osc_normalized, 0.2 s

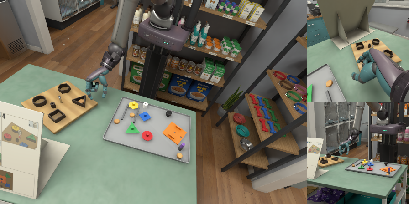R 587 -71 85, 46 42 -78, 68 -73 0, 23, tips 15 20 124, 15 73 125, 6 43 74, -10 40 66, -22 40 59. Base. Camera 997 253 633, -69 -11 -72, -36 91 21

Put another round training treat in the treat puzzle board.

[-0.044, 0.131, -0.015, -0.033, 0.015, 0.213, 0.52, 0.000, 0.000, 0.000, 0.000, 0.000, 0.000, 0.000, 0.000, 0.000, 0.000, 0.000, 0.000, 0.005, -0.005, 0.006, 0.000, 0.000, 0.000]
